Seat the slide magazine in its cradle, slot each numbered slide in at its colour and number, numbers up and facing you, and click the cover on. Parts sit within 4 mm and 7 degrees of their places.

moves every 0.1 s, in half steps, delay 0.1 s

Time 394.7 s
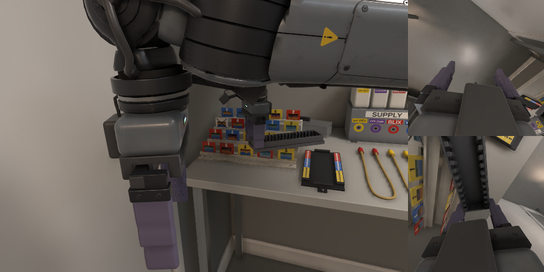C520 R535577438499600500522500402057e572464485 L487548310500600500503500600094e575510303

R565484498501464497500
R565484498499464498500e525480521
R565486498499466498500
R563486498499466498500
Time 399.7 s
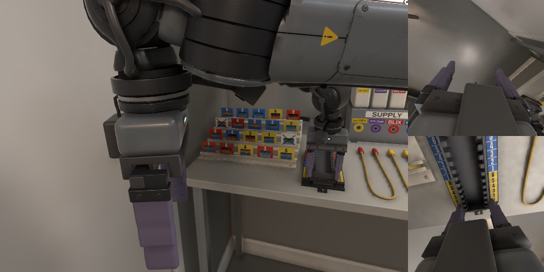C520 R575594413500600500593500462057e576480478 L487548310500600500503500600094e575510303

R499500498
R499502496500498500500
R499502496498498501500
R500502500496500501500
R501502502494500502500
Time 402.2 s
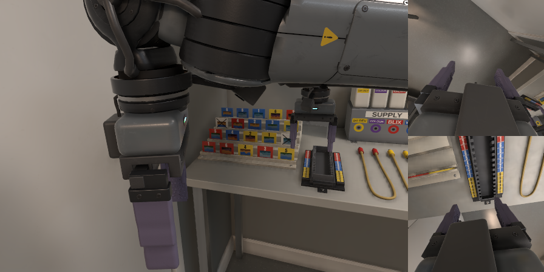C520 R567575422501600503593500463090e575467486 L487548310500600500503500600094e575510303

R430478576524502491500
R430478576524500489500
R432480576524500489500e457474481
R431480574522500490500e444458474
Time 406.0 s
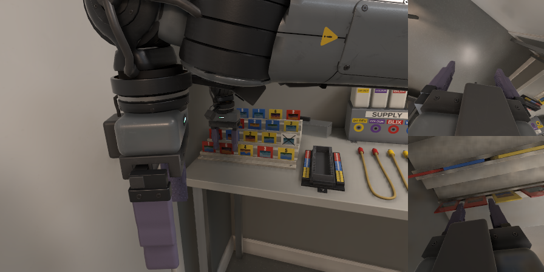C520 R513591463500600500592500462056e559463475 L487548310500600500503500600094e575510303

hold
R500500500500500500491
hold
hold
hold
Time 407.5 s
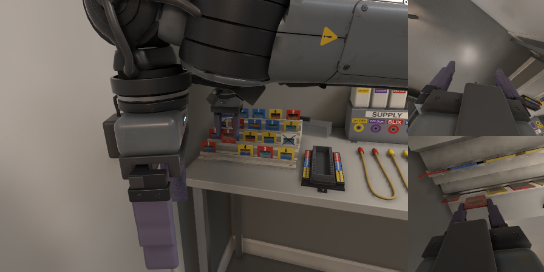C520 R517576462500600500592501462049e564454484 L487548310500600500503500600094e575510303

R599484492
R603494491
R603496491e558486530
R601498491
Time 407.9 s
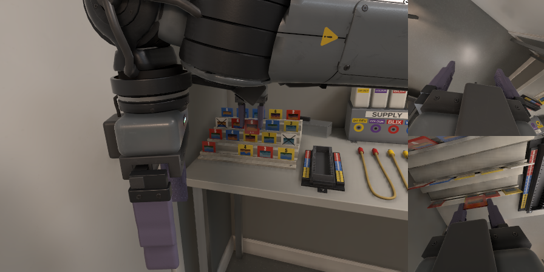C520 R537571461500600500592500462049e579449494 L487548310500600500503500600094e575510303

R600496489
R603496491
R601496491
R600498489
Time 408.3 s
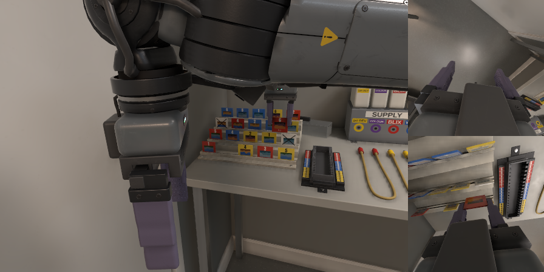C520 R560570458500600500592500462049e592446500 L487548310500600500503500600094e575510303

R600500489
R598510490
R591526493
R566548495
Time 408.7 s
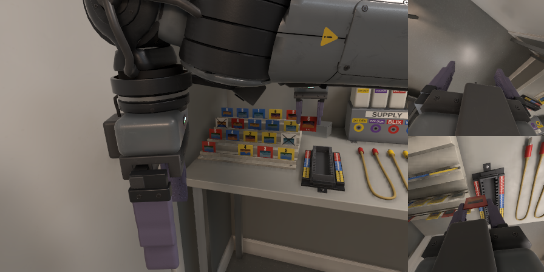C520 R582570456500600500592500462049e605444502 L487548310500600500503500600094e575510303

R537562497e487536494
R516552496
R508532499
R498514501
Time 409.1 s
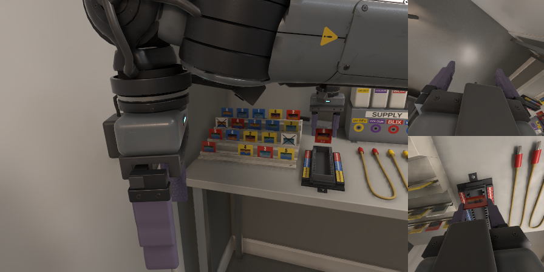C520 R593582455500600500592500462049e604450501 L487548310500600500503500600094e575510303

hold
hold
hold
R498502501
R499506503
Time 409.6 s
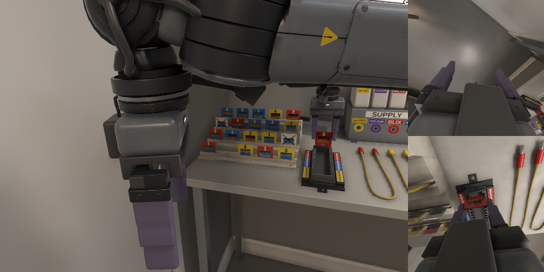C520 R593583455500600500592500462049e603452501 L487548310500600500503500600094e575510303

R499512503
R500518500
R500524500
R500526500
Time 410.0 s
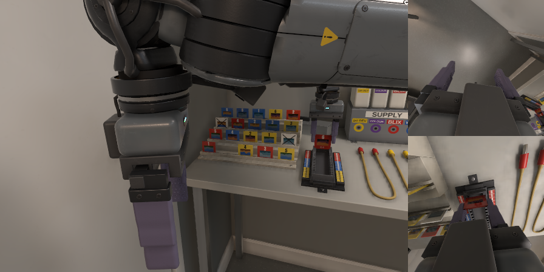C520 R592587456500600500592500462049e602453500 L487548310500600500503500600094e575510303

R500520500
R500512500
hold
hold
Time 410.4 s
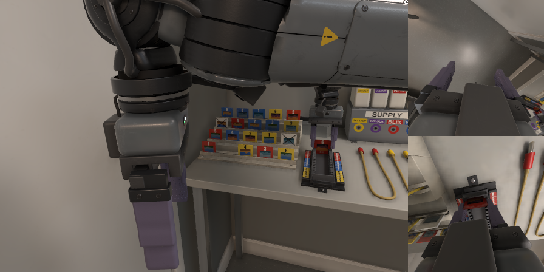C520 R592590456500600500592500462049e599457499 L487548310500600500503500600094e575510303

R500500500500500500507
hold
hold
hold
R500498500
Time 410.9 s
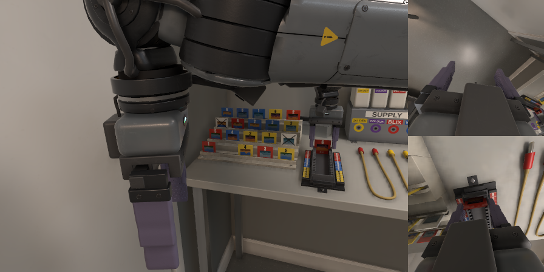C520 R592590456500600500592500462056e599457499 L487548310500600500503500600094e575510303

R500488500
R500472500
R497446503
R487426505
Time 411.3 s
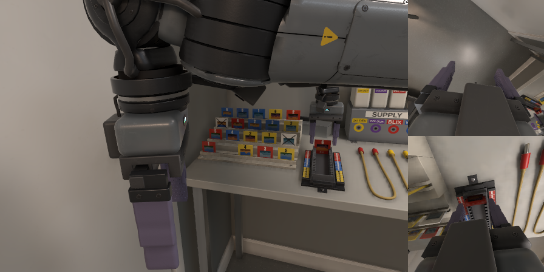C520 R592586456500600500592500462056e601454500 L487548310500600500503500600094e575510303

R460426514
R434440524
R413468529
R403492533
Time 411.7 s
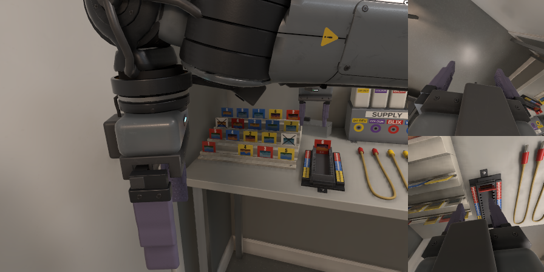C520 R582571459500600500592500462056e608444503 L487548310500600500503500600094e575510303

R398504535
R398506537
R398506535
R398504535e443516484
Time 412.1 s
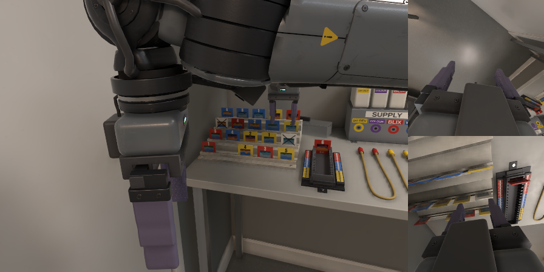C520 R559572467500600500592500462056e600447501 L487548310500600500503500600094e575510303

R400504534e440514481
R398504537e441514479
R400506536e437516474
R400506534
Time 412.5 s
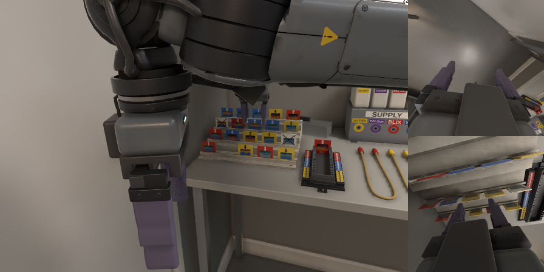C520 R537573475500600500592500462056e587451497 L487548310500600500503500600094e575510303

R400506534
R402506535
R406506534
R419510529
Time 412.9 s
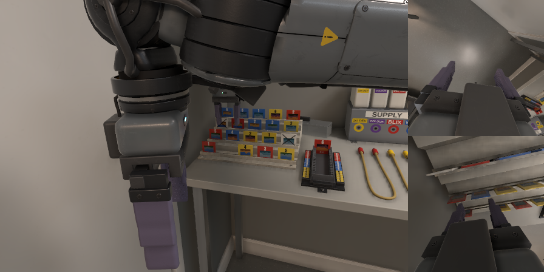C520 R514574483500600500592500462056e572455489 L487548310500600500503500600094e575510303

R449518518
R478522510
R494516506
hold
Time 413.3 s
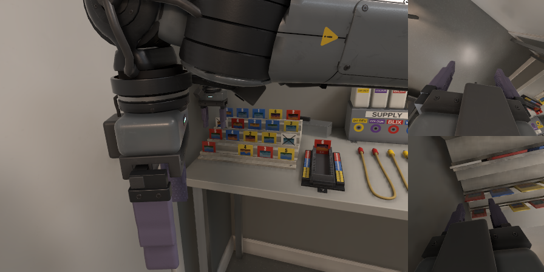C520 R505578486500600500592500462056e562460479 L487548310500600500503500600094e575510303

hold
R502500499
hold
R500502500
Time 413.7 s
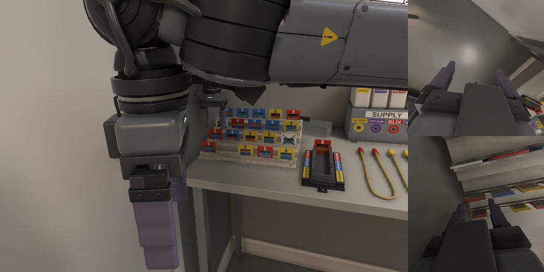C520 R505578486500600500592500462056e561461479 L487548310500600500503500600094e575510303

R500514500
R500526500
R499532498
R500528500
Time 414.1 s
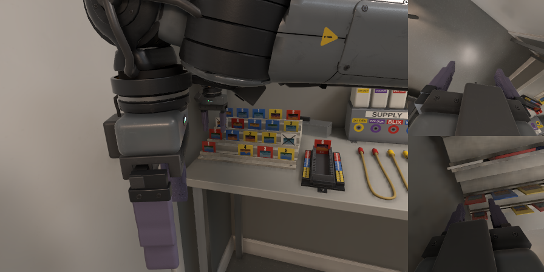C520 R505582486500600500592500462056e560463477 L487548310500600500503500600094e575510303

R502518499
hold
R498500501
R498500501500500500490
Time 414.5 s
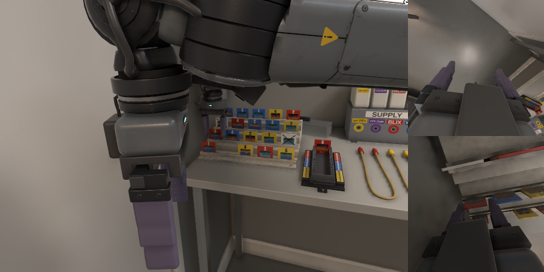C520 R505586486500600500592500462056e559466475 L487548310500600500503500600094e575510303

hold
hold
hold
hold
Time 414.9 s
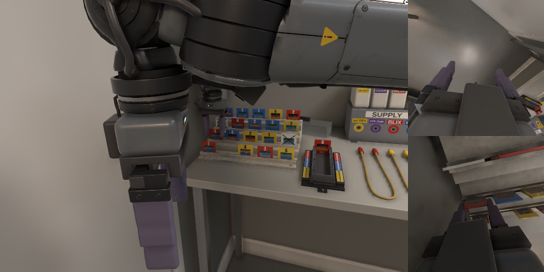C520 R505586486500600500592500462049e559466474 L487548310500600500503500600094e575510303

hold
R500498500
R500486500
R500472500
R502448499
R509430497
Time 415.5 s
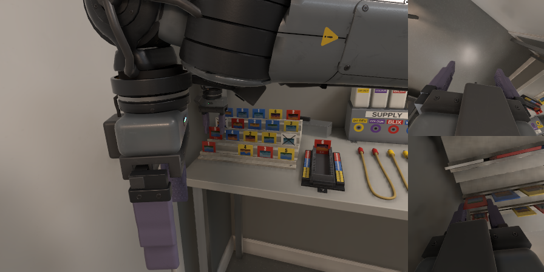C520 R505582486500600500592500462049e560464477 L487548310500600500503500600094e575510303

R530424489
R558434477
R581464471
R591490465
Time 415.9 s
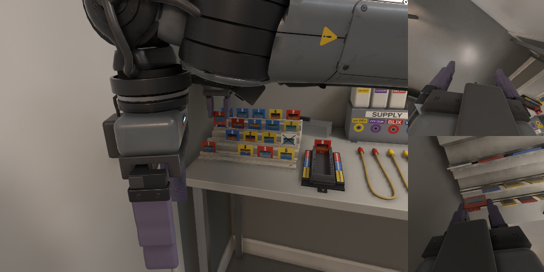C520 R512567484500600501592500462049e570452489 L487548310500600500503500600094e575510303

R596504461
R596508461
R597510463
R597508463
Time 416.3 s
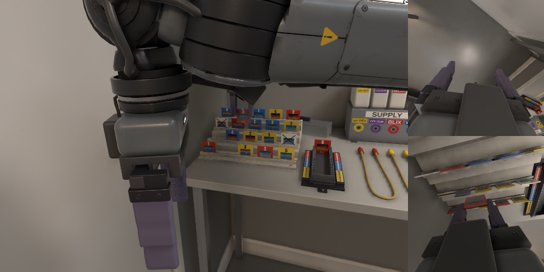C520 R532566476500600501592500462049e585449497 L487548310500600500503500600094e575510303

R596506461
R596508461
R595508463
R595508463
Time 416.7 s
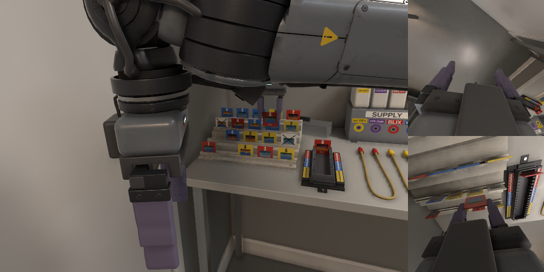C520 R554568467500600500592500462049e597447501 L487548310500600500503500600094e575510303

R595506463
R597508463
R593516464
R588526466
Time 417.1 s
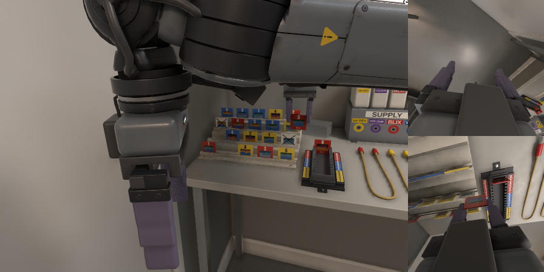C520 R575569459500600500592500462049e605445502 L487548310500600500503500600094e575510303

R567546474e488522496
R543560483
R518550491
R508534497
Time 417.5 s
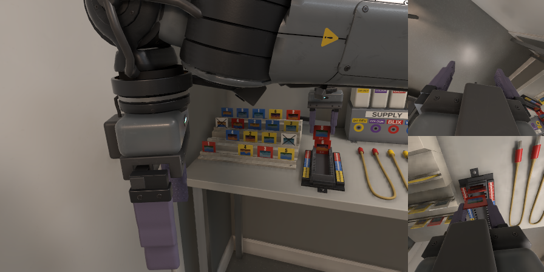C520 R590579453500600500592500462049e604450501 L487548310500600500503500600094e575510303

R500516500
R498504501
hold
hold
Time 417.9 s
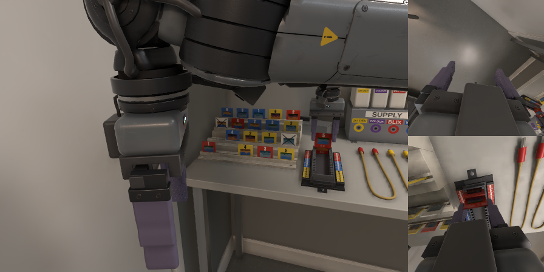C520 R591584453500600500592500462049e601453500 L487548310500600500503500600094e575510303

R500502500
R500506500
R500512500
R500518500
R500524500
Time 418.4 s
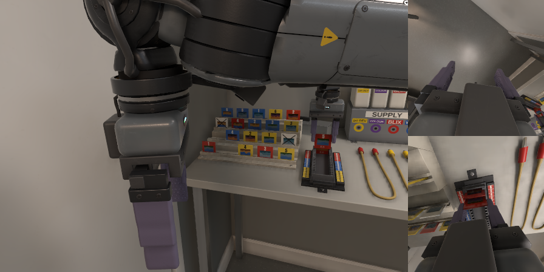C520 R591585453500600500592500462049e601454500 L487548310500600500503500600094e575510303

R500524500
R500518500
R501512502
hold
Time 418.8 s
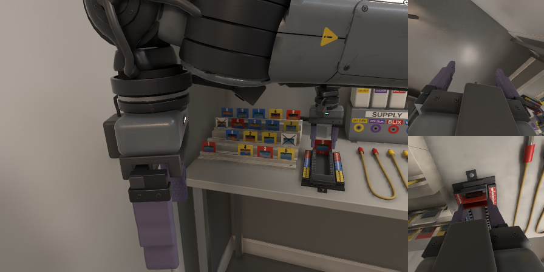C520 R591590453500600500592500462049e598457498 L487548310500600500503500600094e575510303

R500502500
hold
hold
R500500500500500500507
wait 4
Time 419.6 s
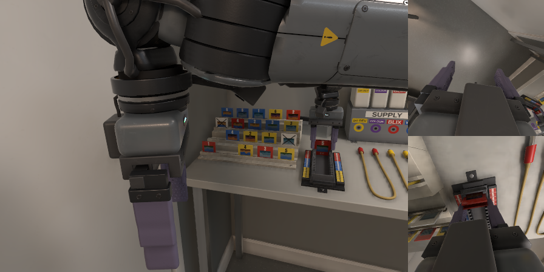C520 R591591453500600500592500462054e598458498 L487548310500600500503500600094e575510303

hold
R500494500
R499482498
R498460501
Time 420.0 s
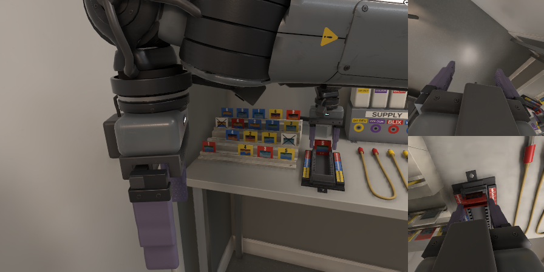C520 R591589453500600500592500462056e598458498 L487548310500600500503500600094e575510303

R497436503
R482424515
R460428529
R437446542
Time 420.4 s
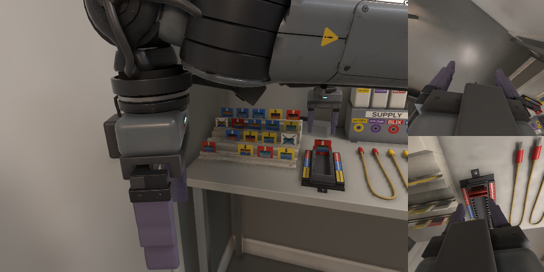C520 R588575455500600500592500462056e605448502 L487548310500600500503500600094e575510303

R422472554
R415492558
R413498559
R413500559
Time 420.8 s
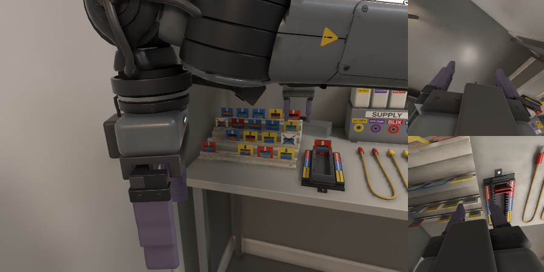C520 R571570467500600500592500462056e607443503 L487548310500600500503500600094e575510303

R414500561
R413498559
R413498559e454504491
R415500560e451508488
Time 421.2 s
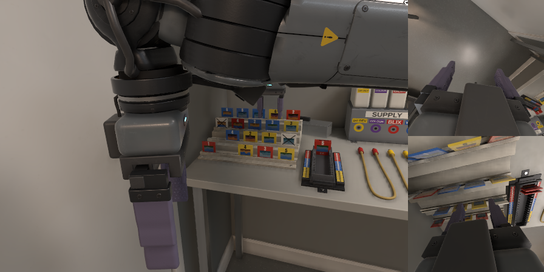C520 R552570480500600500592500462056e600446501 L487548310500600500503500600094e575510303

R414498561e452514485
R420502556e449516482
R425504551e448514479
R443508537
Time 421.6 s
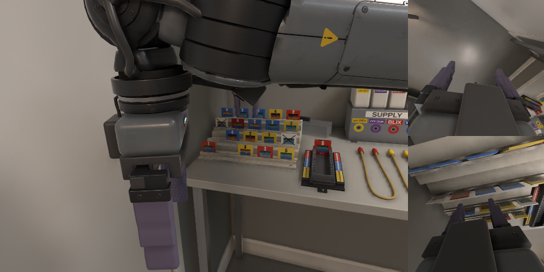C520 R533570493500600500592500462056e588448498 L487548310500600500503500600094e575510303

R471518521
R490520508
hold
hold
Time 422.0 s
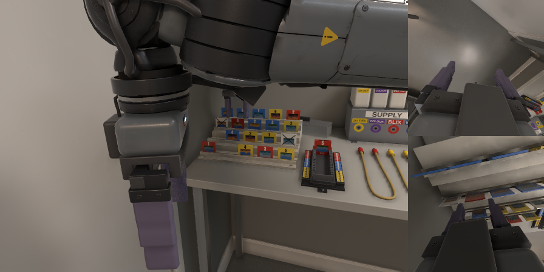C520 R527573497500600500592500462056e581452494 L487548310500600500503500600094e575510303

hold
R500514500
R500528500
R500532500
R501528502
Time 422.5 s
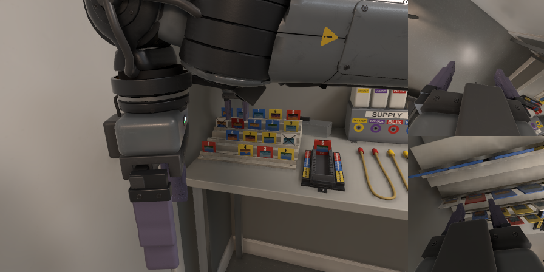C520 R527576497500600500592500462056e580453493 L487548310500600500503500600094e575510303

R500518500
hold
hold
R498498501499500503491
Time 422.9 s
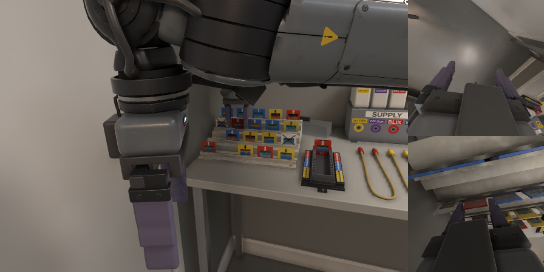C520 R527580497500600500592500462056e578456492 L487548310500600500503500600094e575510303

hold
R502500499500500500500
hold
R500500500
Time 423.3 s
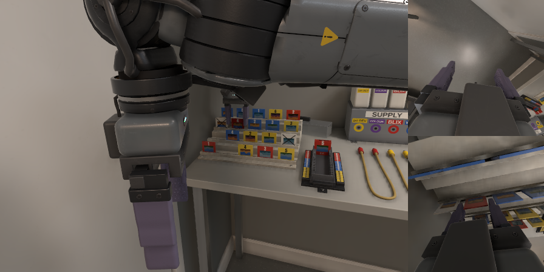C520 R527580497499600500592501462056e579456492 L487548310500600500503500600094e575510303

hold
hold
hold
hold
hold
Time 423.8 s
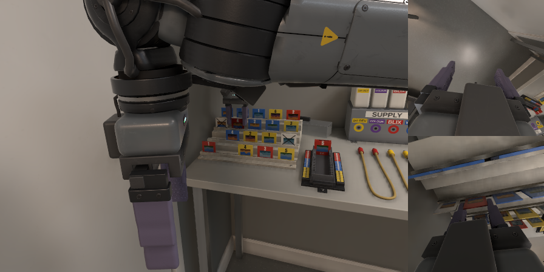C520 R527580497499600500592500462049e578456492 L487548310500600500503500600094e575510303

R500498500
R500488500
R500474500
R501452502
R508434497
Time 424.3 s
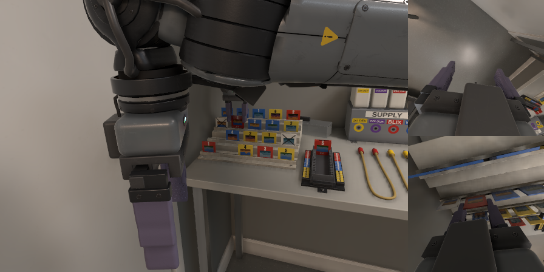C520 R527576497499600500592500462049e580454493 L487548310500600500503500600094e575510303

R526430482
R547440464
R565470451
R576500445
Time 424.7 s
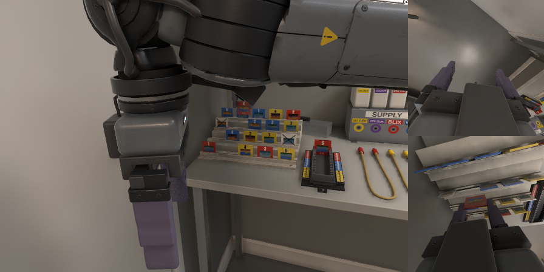C520 R534562492499600500592501462049e590446499 L487548310500600500503500600094e575510303

R581516441
R578520440
R579522442
R579520442
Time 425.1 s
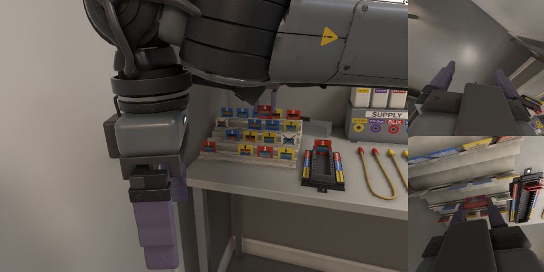C520 R552565479499600500592501462049e600444502 L487548310500600500503500600094e575510303

R579520442
R579520442
R579520442
R578520440
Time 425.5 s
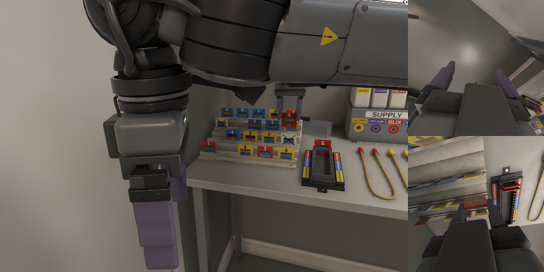C520 R570569466499600500592501462049e605444502 L487548310500600500503500600094e575510303

R578520440
R575524443
R559538457e476526494
R540550471e468538488
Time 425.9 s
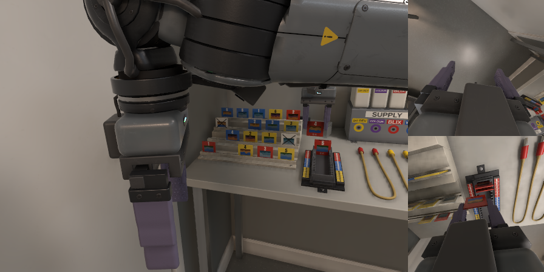C520 R587575453500600500592500462049e606447502 L487548310500600500503500600094e575510303

R518544485e473534489
R511532494e485522493
hold
R500504500
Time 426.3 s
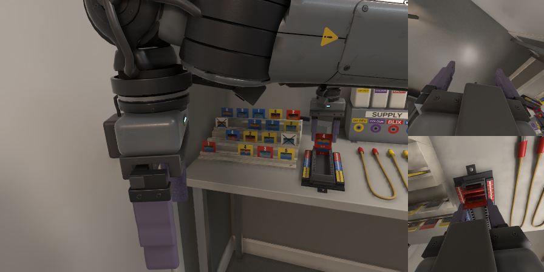C520 R590583450499600500592500462049e600454500 L487548310500600500503500600094e575510303

hold
hold
R500502500
R498504501
R500512500
